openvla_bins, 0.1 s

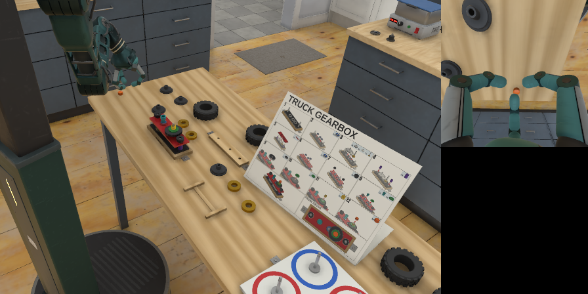R -363 -236 1484, -4 78 62, -100 2 -9, 31, tips 0 -24 137, 20 12 136, -21 12 137. Base. Camera 836, 5 -78 -63

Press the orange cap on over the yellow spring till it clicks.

119 124 140 128 129 129 54 128 128 128 128 128 128 128 128 128 128 128 128
